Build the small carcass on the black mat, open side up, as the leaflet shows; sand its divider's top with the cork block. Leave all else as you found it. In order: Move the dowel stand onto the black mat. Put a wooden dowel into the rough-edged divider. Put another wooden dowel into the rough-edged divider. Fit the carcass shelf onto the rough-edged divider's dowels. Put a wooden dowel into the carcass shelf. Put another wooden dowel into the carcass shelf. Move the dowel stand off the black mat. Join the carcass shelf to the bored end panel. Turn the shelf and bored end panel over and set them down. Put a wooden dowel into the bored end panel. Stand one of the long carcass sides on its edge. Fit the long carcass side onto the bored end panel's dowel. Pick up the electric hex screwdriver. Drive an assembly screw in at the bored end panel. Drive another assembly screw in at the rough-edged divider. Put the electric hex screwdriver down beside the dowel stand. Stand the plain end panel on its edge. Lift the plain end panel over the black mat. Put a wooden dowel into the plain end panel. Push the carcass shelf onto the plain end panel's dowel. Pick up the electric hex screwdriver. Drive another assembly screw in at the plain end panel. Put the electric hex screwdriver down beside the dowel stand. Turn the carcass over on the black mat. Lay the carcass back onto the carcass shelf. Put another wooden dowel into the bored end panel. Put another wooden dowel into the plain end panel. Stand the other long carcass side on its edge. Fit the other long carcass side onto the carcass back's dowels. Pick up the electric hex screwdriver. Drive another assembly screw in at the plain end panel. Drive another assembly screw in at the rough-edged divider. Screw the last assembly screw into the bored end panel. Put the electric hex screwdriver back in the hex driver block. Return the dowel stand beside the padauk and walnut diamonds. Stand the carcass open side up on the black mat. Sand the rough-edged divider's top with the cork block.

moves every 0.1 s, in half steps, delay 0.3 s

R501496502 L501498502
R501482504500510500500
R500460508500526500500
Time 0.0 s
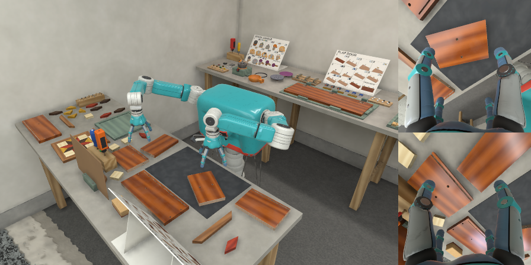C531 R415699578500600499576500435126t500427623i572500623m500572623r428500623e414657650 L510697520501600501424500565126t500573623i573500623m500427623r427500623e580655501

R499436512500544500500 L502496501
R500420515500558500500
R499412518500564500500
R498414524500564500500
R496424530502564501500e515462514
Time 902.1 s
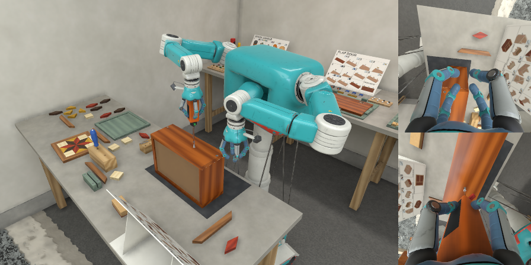C531 R490636516500600499595501532035t500477622i524500622m500525623r476500622e464583584 L528652463500600500508500400029t500522623i521500623m500479623r479500623e589604424

hold
R499518502
hold
hold
R499516502
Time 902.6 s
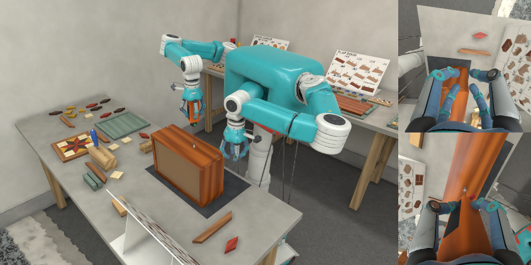C531 R490636516500600500595500532035t500477622i524500622m500525623r476500622e464583584 L528652463500600500508500400029t500522623i521500623m500479623r479500623e589604424

R499516502
R500516500
R500516500
R499516502
R498516501
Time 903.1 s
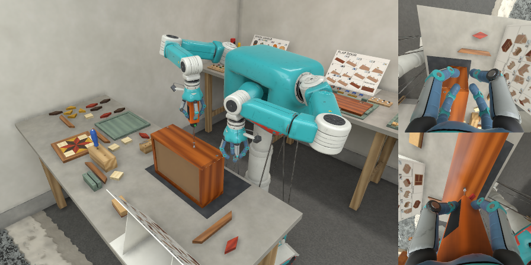C531 R490637516500600500594500533035t500477622i524500622m500525623r476500622e463583584 L528652463500600500508500400029t500522623i521500623m500479623r479500623e589604424

R498516501
hold
R500516500
R500516500
hold
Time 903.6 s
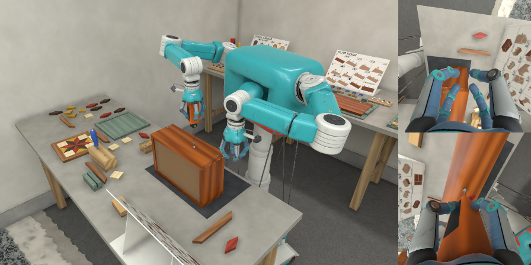C531 R490638517500600500594500533035t500477622i524500622m500525623r476500622e463584584 L528652463500600500508500400029t500522623i521500623m500479623r479500623e589604424

R498516501
R498516501
R499516502
hold
R498516499
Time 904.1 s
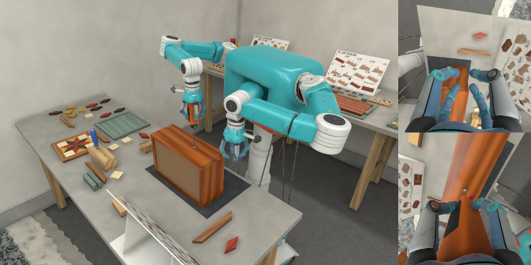C531 R490638516500600500594500534035t500477622i524500622m500525623r476500622e463584584 L528652463500600500508500400029t500522623i521500623m500479623r479500623e589604424

R498516499
R499516502
hold
R498516501
R498516501
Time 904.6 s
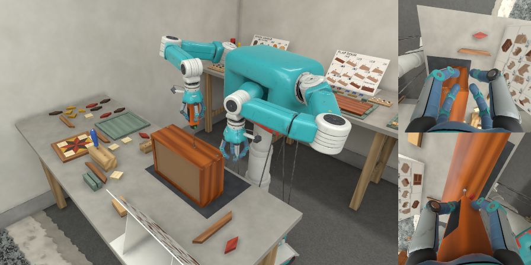C531 R490639516500600500594500534035t500477622i524500622m500525623r476500622e463585584 L528652463500600500508500400029t500522623i521500623m500479623r479500623e589604424

R498516501
hold
hold
R499514502
hold
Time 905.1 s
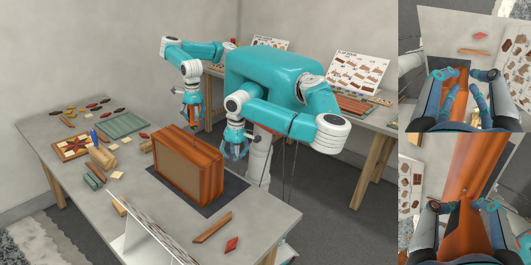C531 R490640516500600500594500534035t500477622i524500622m500525623r476500622e463585584 L528652463500600500508500400029t500522623i521500623m500479623r479500623e589604424

hold
hold
hold
hold
R498510499
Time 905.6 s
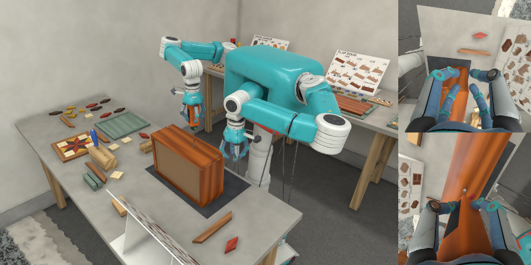C531 R490641517500600500594500534035t500477622i524500622m500525623r476500622e463585584 L528652463500600500508500400029t500522623i521500623m500479623r479500623e589604424

R498514499
R499514502
R499516502
hold
R498516501
